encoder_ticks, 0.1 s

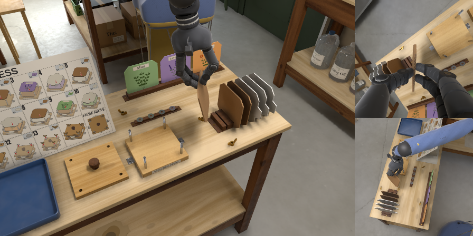R joints 124 26 -120 88 -63 31 -94, 882 -96 1086, 9 20 -98, -34 -91 -22, 0, tips 0 -10 176, 15 11 177, -15 11 177. Torso joints 603. Base. Camera 1571 -301 1626, -70 14 -70, 20 98 0
3460,2340,686,3050,1330,2406,975,0,0,-10,176,15,11,177,-15,11,177,603,0,0,2048

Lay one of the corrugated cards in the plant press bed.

3453,2420,709,3085,1346,2347,1095,0,0,2,170,15,1,173,-15,1,173,603,0,0,2048
